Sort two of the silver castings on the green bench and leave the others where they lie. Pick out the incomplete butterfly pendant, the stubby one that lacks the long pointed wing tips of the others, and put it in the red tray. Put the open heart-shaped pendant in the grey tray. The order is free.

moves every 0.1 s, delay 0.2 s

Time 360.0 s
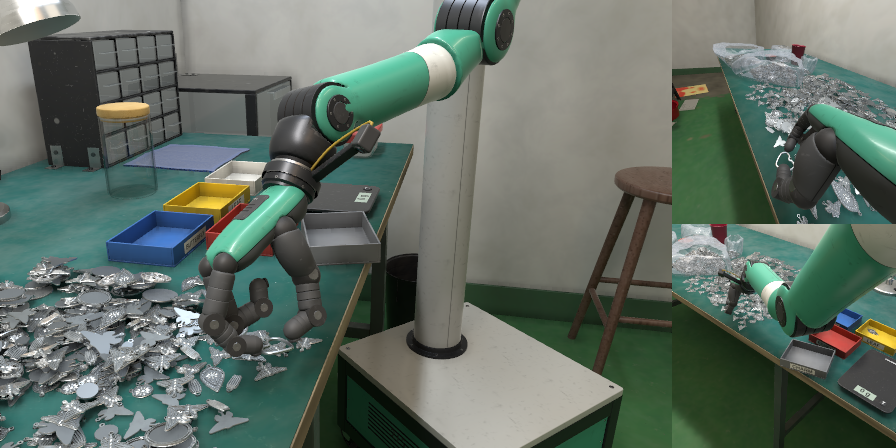C520 R486579381528587459418499443014t525534634i526580636m508554583

R501499538484494491500m500501497
R501500540484494491500t500505498i501495498
R502501543484493492500i501494498m500500498
R503501547484493493500
R505501551484494494500t501505498m500500499
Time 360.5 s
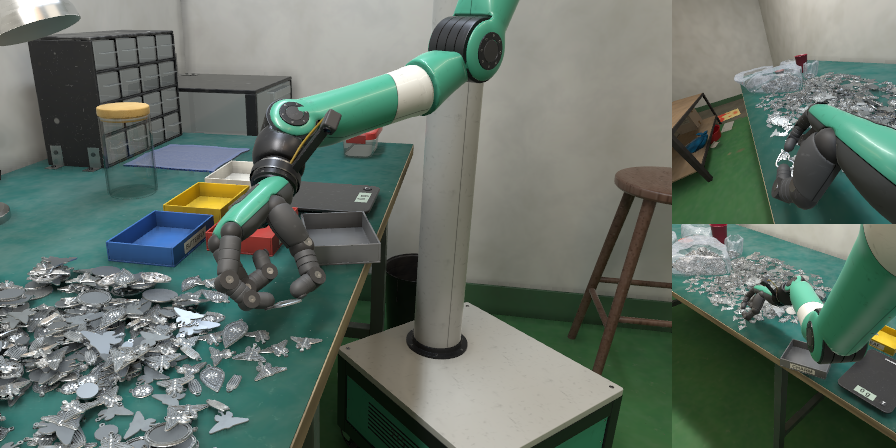C520 R487578402545566440425493435014t524534633i526580636m509555580

R506501553488494498500
R508501553494493503500
R511500551500493507500
R512500550506492510500
R513501547510492511500
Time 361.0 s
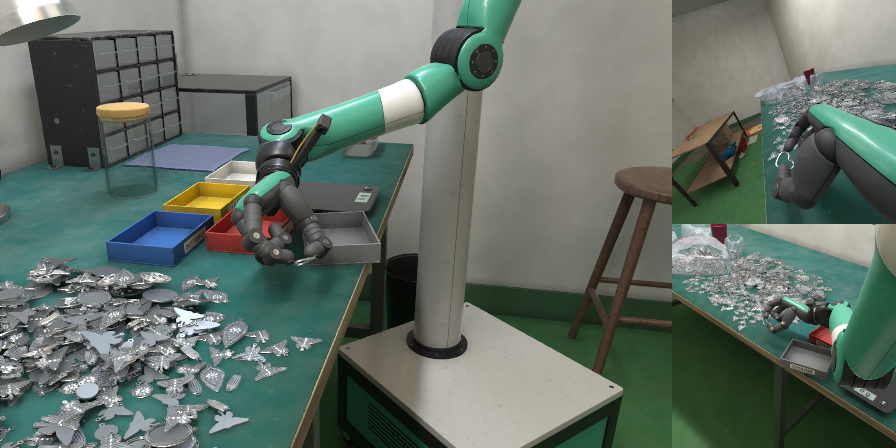C520 R492577431549562438433481428014t525534633i526580636m509555579

R513502543512492511500
R513502539513492510500
R512502536513492510500
R511504532513492510500
R511505528513492508500
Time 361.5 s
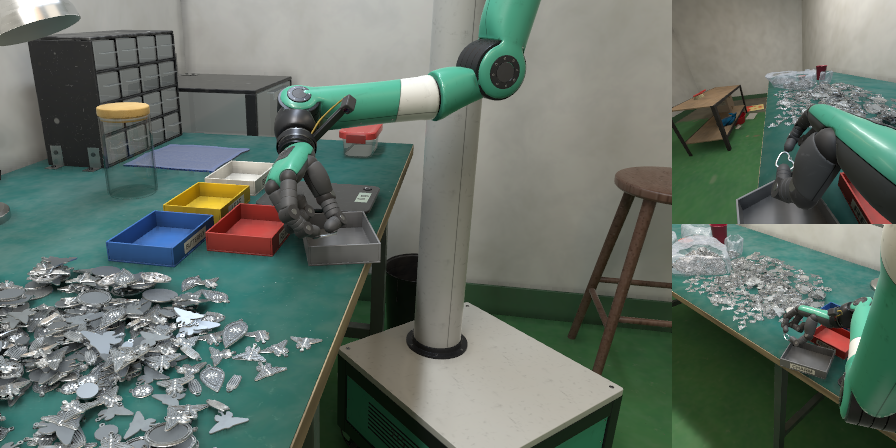C520 R498579452541581458447484417014t525534633i526580636m509555579

R509506524512493507500
R508507521511494507500
R507508518510495505500
R507511515508497503500
R504513511504498503500i500495498m500501499
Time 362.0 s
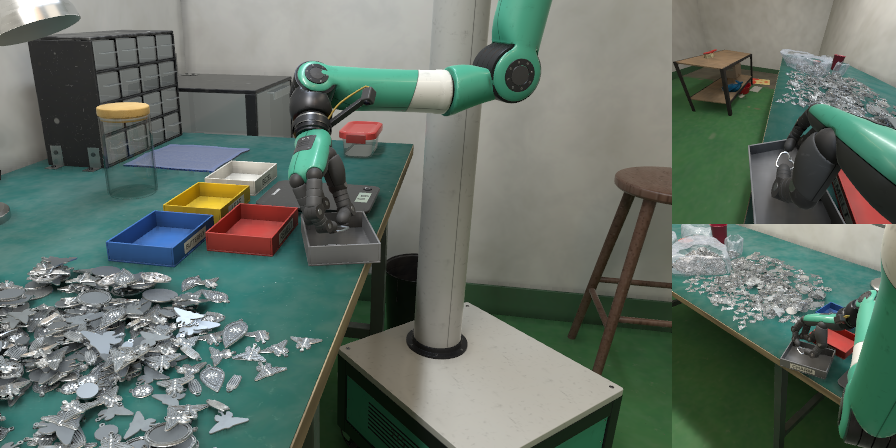C520 R503583466533593481458496409014t525534633i526580636m509555579

R503514507502499501500t500503499i500497499
R502512504t500502499i500498499m500500502
R501509502m500499503
R500505501m500499504
R500502500
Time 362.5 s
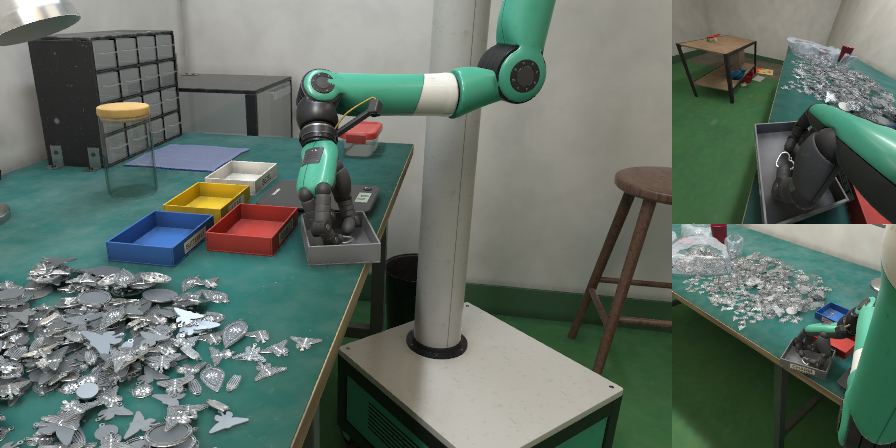C520 R504590470531594485460499409014t525534633i526581636m509555581

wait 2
Rt500501499i500499499
Rt500500501i500499500
Rt500499500i500501500
Rt500498500i500502500
Rt500497500i499505500m500500501
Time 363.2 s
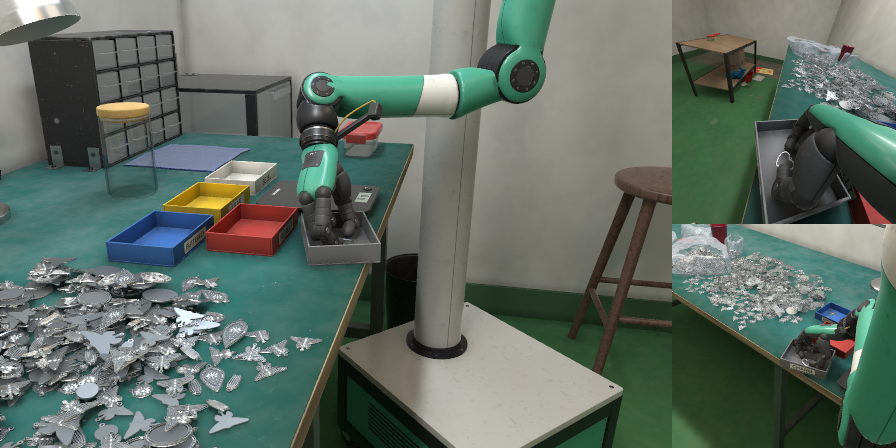C520 R504590470531594485460499409014t525534634i526581636m508555583

Rt500498500m500499505
Ri500502500m500500507
Rm500500507
R500499500
Rm500500503
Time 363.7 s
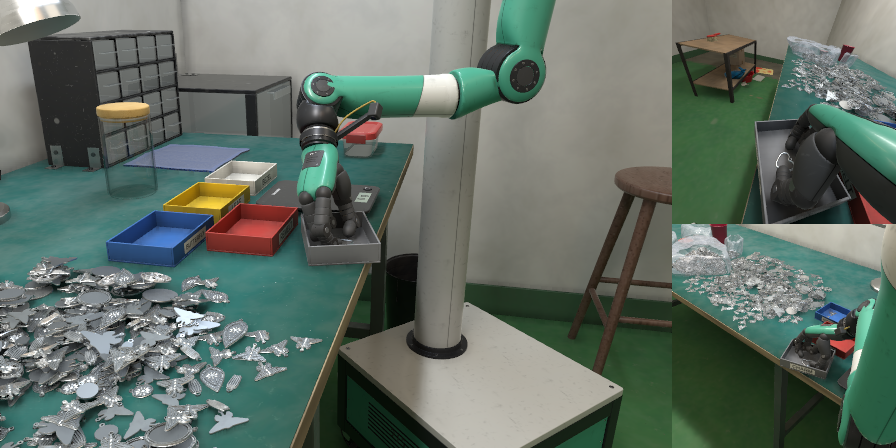C520 R504590470531594485460499409019t525531633i525585636m508555590

R500499500
R500499500
R500496500
R500492500
R499486498499500500500
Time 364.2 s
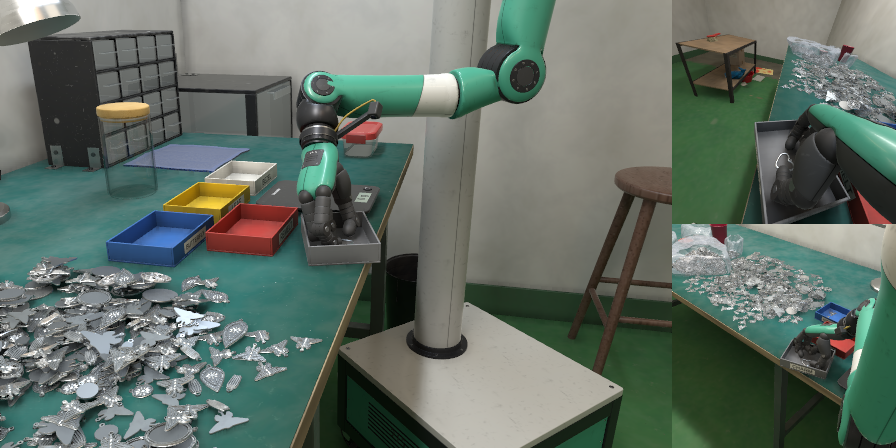C520 R504588470531594485460499409019t525531633i526585636m508555593

R498479496497501499500
R496477492492502497500
R494480488487502495500
R493484484485503494500
R491487480484504493500
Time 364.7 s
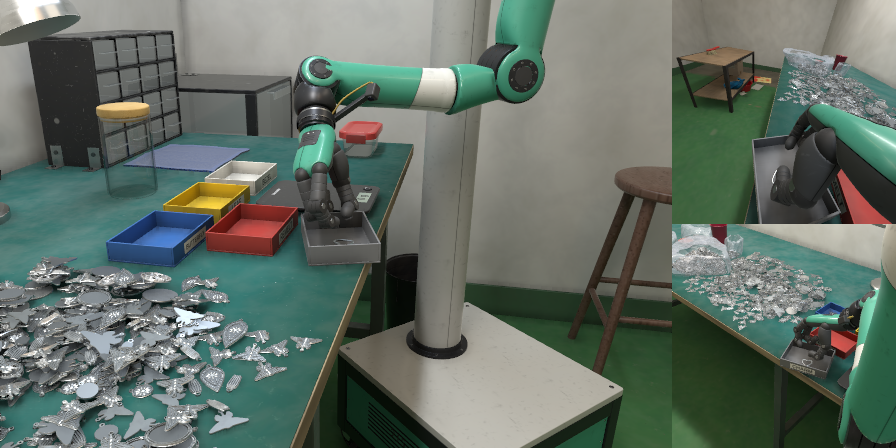C520 R503579466534590474457490410019t525531633i526585636m508555593

R490490477483504493500
R488493475483504493500
R487495471484504493500
R486497467484504493500
R486499463485503493500
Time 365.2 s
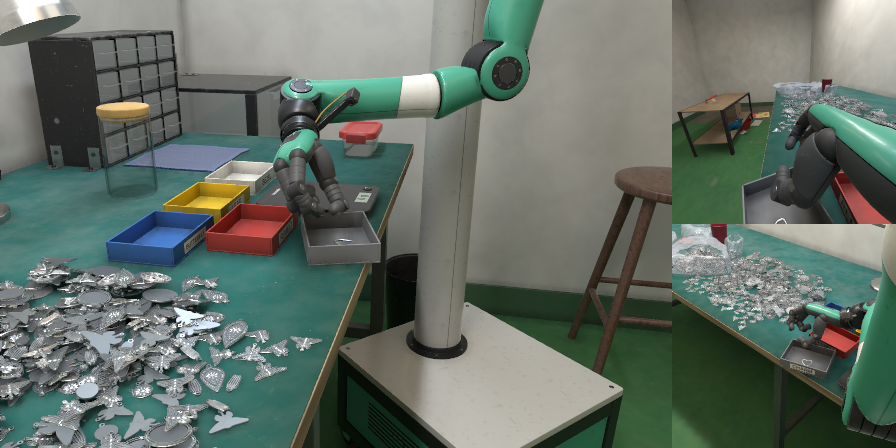C520 R496572449543570443448468421019t525531633i526585636m508555593

R483500458487504493500
R482500454
R482500452504502500500
R483500453512502504500
R485501457516501506500
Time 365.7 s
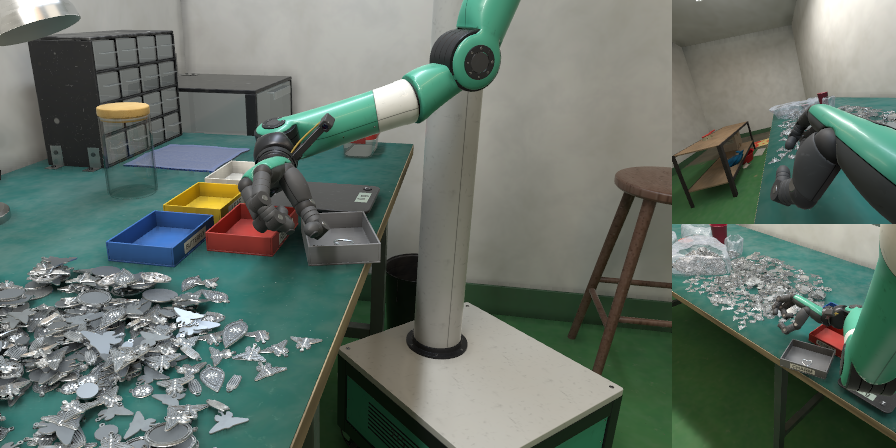C520 R487572427546559434442464427019t525531633i526585636m508555593

R487503463517500507500
R488505467517500507500
R490507471516501507500
R491508476515501507500
R493510482514500506500
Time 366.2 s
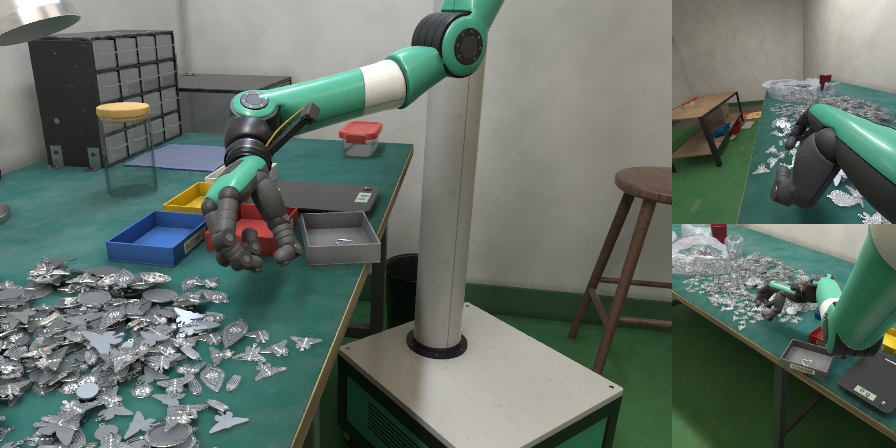C520 R479576407538582457445483418019t525531633i526585636m508555593

R495511486512500506500
R498511490511500505500
R499511494509500504500
R499510496507500504500
R500509498506500503500
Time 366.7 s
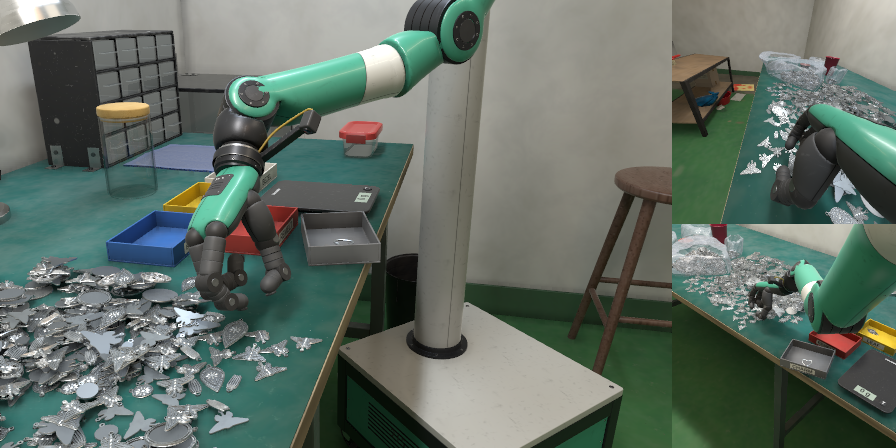C520 R477582401531592475446495416019t525531633i526585636m508555593

R500507498504500502500
R499505499
R500504500
hold
hold
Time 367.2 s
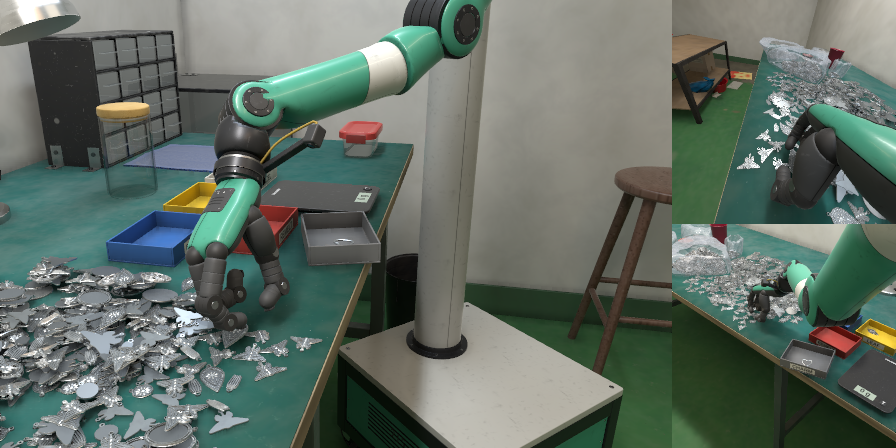C520 R477586401528594480446499416019t525531633i526585636m508555593

hold
R502506500501501500500
R503512499
R504512498500502500500
R502508498
R502507500
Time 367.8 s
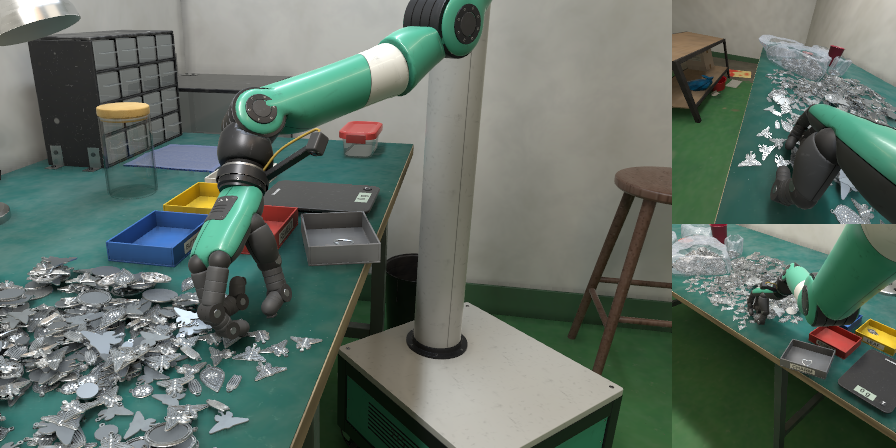C520 R478589401528594481445499417019t525531633i526585636m508555593

R500505500
Rt499500500
hold
hold
Rt499505500i500495500
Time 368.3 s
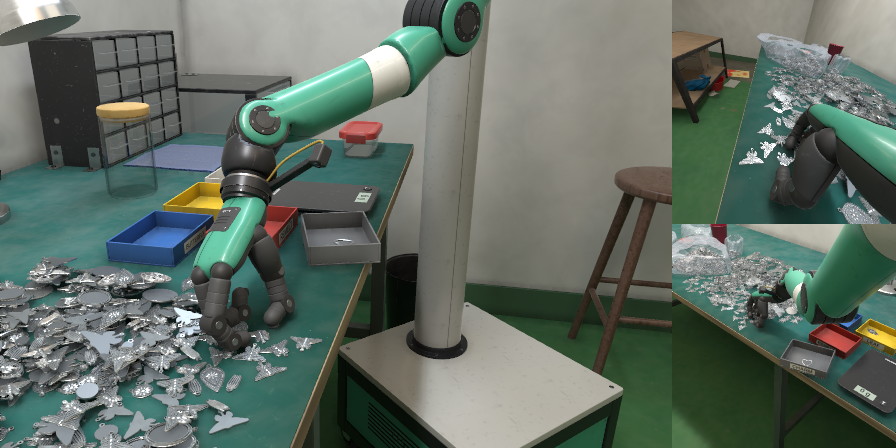C520 R478591400528594480444499417019t525531633i526585635m508555593

hold
Ri500495500
Ri501495500
Ri501495500
Rt499502500i501495500
Rt499503500i500495500
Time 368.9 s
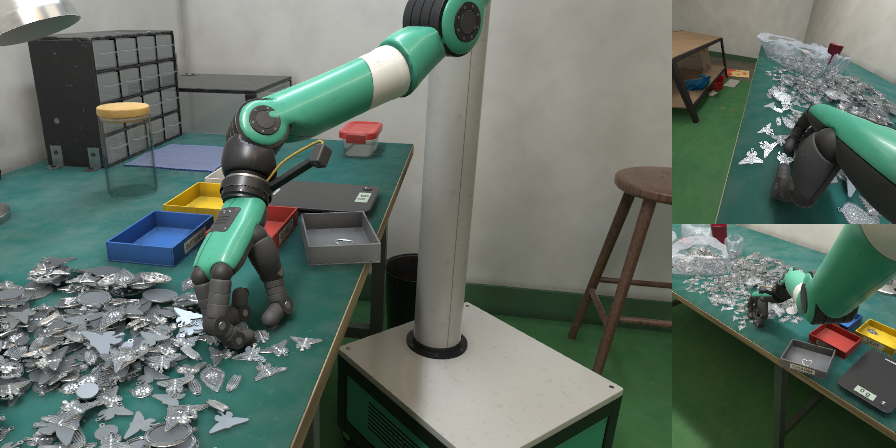C520 R478591400528594480444499417011t525535633i527577635m508555593

Rt499504501i500495500
Rt499499501i499500500
Rt499502500i500498499m500500499
Rt500504499i501496498m500500496
Rt500505498i501495497
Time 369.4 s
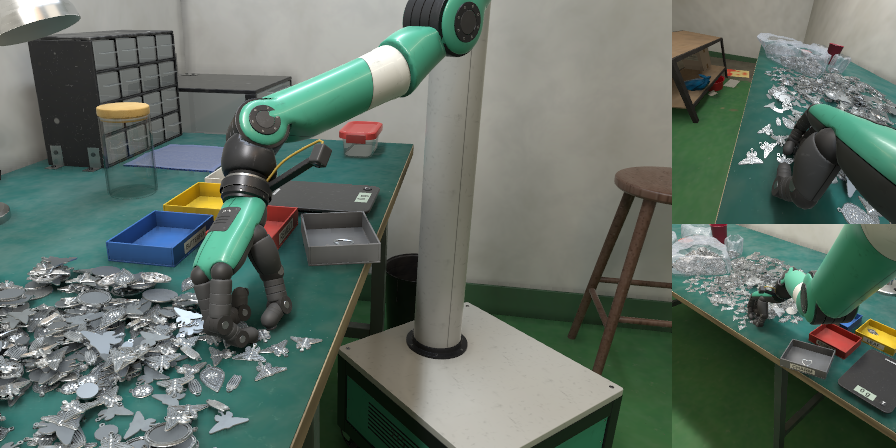C520 R478591400528594480444499417008t525536633i527574636m508555593

R502502500m500500496
R503500500t499506498i501493497m500500496
R504499499m500500496
R505498499t500505499i501494498m500500496
R505495499t500503499i501496498m500500496
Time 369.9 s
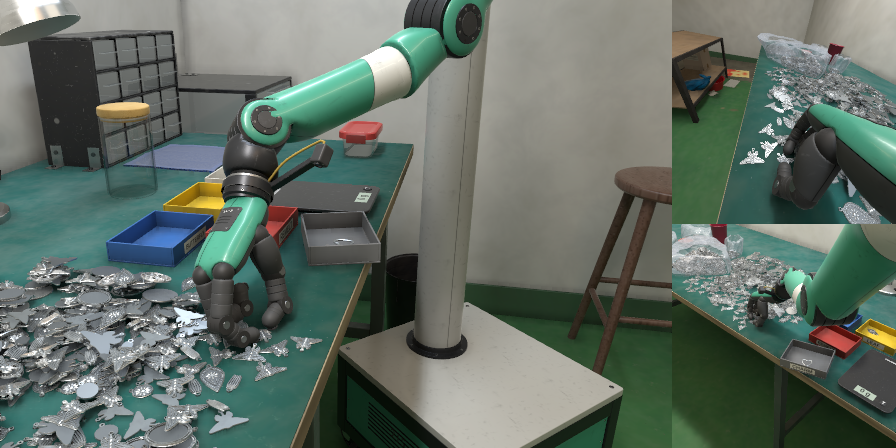C520 R479591400528594480444499417008t524537633i527574636m509555585

R504490499
R503485499m500500499
R503481501m500500501
R502482501
hold
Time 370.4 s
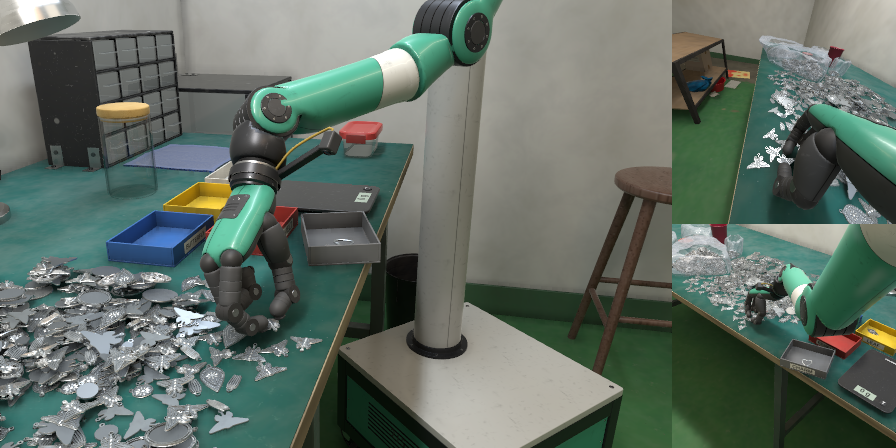C520 R481585400527594480444499417008t524536633i527574636m509555582

R500498500
Rt501503499
hold
hold
R500497500498501499500
